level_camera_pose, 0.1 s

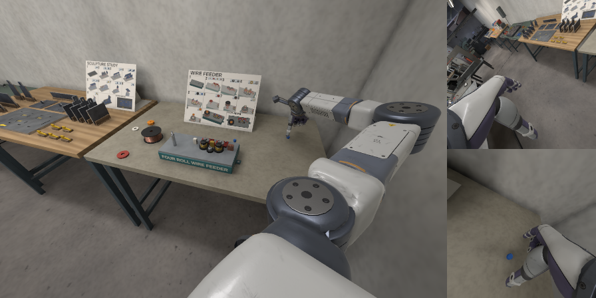R 349 449 702, 0 100 0, 58 0 81, 68, tips 15 -10 124, 15 103 124, 6 43 74, -10 40 66, -21 39 60. L -591 -68 -114, 0 100 0, 81 0 -58, 96, tips 15 12 123, 21 -106 124, 4 -106 125, -13 -107 122, -28 -104 102. Base. Head -55 40. Camera 506, 0 64 77, 100 0 0
R587612426500600500558500581068t500500500i500500500m500500500r500500500l500500500 L352483222500600500581500442096t500500500i500500500m500500500r500500500l500500500 B500500500 E500500

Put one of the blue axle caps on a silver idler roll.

R587614426500600500558500581046t500515501i500484501m500500501l500501500
